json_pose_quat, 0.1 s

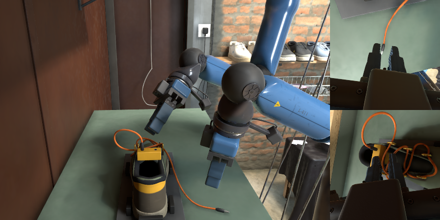R 563 97 170, 55 57 -61, 29 -81 -50, 16. L 444 212 94, 13 -16 -98, -44 -89 9, 18. Base. Camera 622 698 431, -13 -93 -34, -99 14 0
{"right": {"position": [0.563, 0.097, 0.170], "rotation": [0.299, -0.895, -0.055, -0.327], "gripper": 0.016}, "left": {"position": [0.444, 0.212, 0.094], "rotation": [0.065, 0.970, -0.222, 0.080], "gripper": 0.018}, "base": [0.000, 0.000, 0.000]}

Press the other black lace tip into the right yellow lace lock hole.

{"right": {"position": [0.563, 0.090, 0.168], "rotation": [0.336, -0.917, -0.032, -0.212]}, "left": {"position": [0.439, 0.202, 0.056], "rotation": [0.015, 0.966, -0.259, 0.019]}}
